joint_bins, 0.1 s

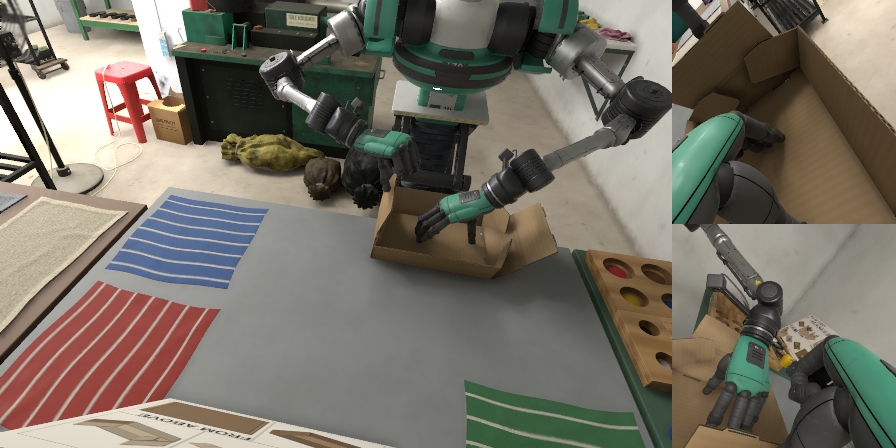R joints 47 53 -43 104 -63 44 123, 508 -74 947, 17 56 -81, 23 78 58, 40, tips 17 -14 122, 21 42 64, 5 40 64, -10 37 58, -21 38 55. L joints 79 37 -86 88 -78 52 132, 501 26 815, 1 -2 -100, -3 100 -2, 96, tips 15 10 124, 21 -101 126, 3 -105 125, -13 -106 122, -28 -102 104. Torso joints 229. Base. Camera 1157 -123 1357, -75 -12 -65, -19 98 5

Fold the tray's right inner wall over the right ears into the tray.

128 128 128 128 128 128 128 99 130 128 128 128 128 128 128 128 128 128 128 128 128 128 128 128 128 128 128 128 128 128 255 128 128 128 128 128 128 128 128 128 128 128 128 128 128 128 128 128 128 128
